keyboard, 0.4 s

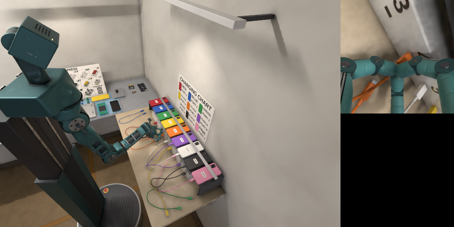R -46 983 846, 59 74 32, 74 -34 -57, 0, tips 0 -9 136, 5 3 134, -8 5 136. Base. Camera 1016, 2 67 75, 100 -3 0

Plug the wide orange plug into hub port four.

> a4 s2 z6 thumb 0 1 1 index -1 -1 0
